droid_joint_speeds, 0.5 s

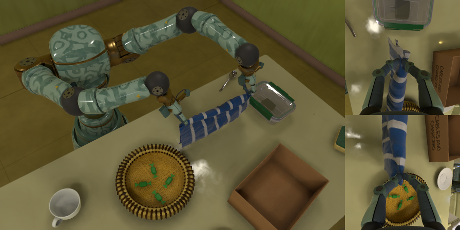R joints 112 -17 -70 51 81 -82 57, 457 219 174, 32 38 -87, 91 14 40, 0, tips 0 -6 98, 0 4 99. L joints -22 132 18 62 -64 83 1, 434 476 175, 10 25 -96, 98 16 14, 0, tips 0 3 98, 0 -8 98. Torso joints 260. Camera 889 -52 902, -52 28 -81, 43 90 4

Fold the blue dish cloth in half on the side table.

[0.00, -0.01, -0.01, -0.03, -0.02, 0.02, -0.03, 1.00, 0.000, 0.000, 0.000, 0.000, 0.000, 0.000, -0.04, 0.02, 0.02, -0.04, 0.01, -0.03, 0.00, 1.00, 0.000, 0.000, 0.000, 0.000, 0.000, 0.000, 0.000]
